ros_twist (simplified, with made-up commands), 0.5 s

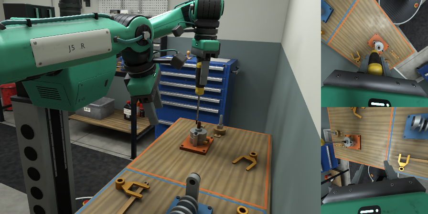R 448 -232 193, 16 39 -91, 11 -92 -38, 52. L 530 -29 244, 0 0 -100, -45 89 1, 29. Base. Camera 616 -777 398, -26 91 -32, 96 29 4

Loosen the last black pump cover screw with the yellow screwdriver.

right_twist: {linear: {x: 0.000, y: 0.000, z: 0.000}, angular: {x: 0.00, y: 0.00, z: 0.00}}
right_gripper: {position: 0.052}
left_twist: {linear: {x: 0.010, y: 0.037, z: 0.016}, angular: {x: 0.00, y: 0.01, z: -2.08}}
left_gripper: {position: 0.000}
cmd_vel: {linear: {x: 0.000, y: 0.000}, angular: {z: 0.000}}
